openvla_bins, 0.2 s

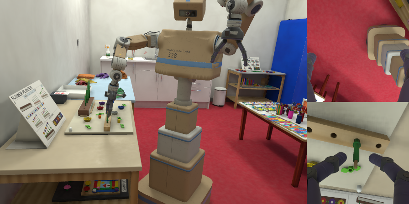R -273 69 1383, -24 95 21, 34 28 -90, 34, tips 0 -25 146, 0 25 147. L 340 -183 1039, -5 96 27, -85 -19 49, 126, tips 0 75 146, 0 -74 147. Base. Camera 562, 5 -96 -27

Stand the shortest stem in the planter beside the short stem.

128 136 130 128 127 127 68 128 128 128 128 128 128 128 128 128 128 128 128 255 128 128 128 128 128 128 128 128 128
